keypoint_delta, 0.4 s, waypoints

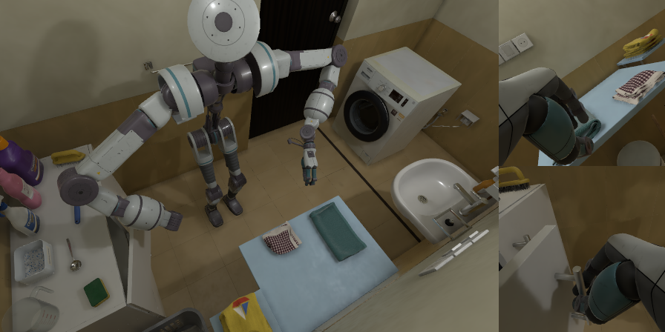R -471 1341 569, -62 77 -13, -20 0 98, 1, tips 22 47 152, 30 67 154, 5 70 155. L 382 1142 717, 5 85 -52, -10 52 85, 24, tips 21 -36 153, 30 -80 154, 6 -81 154. Base. Camera 2055, 5 82 57, 100 -6 0

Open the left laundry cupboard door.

R534501496494500515499500506t503523491i499484493m501491496 L500500500499499499500499499t500500500i500499500 B500500500
